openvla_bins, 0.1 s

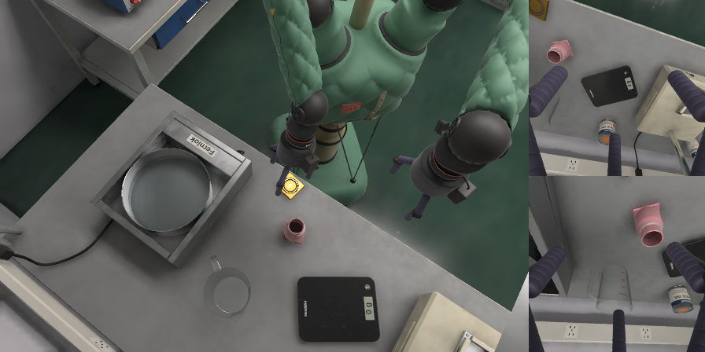R 55 5 941, -15 59 79, 98 -1 19, 102. L 304 32 754, 0 36 93, 98 -16 7, 102. Camera 1902, 1 -36 -93

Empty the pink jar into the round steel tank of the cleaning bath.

136 137 141 123 126 130 255 128 128 128 128 128 128 255
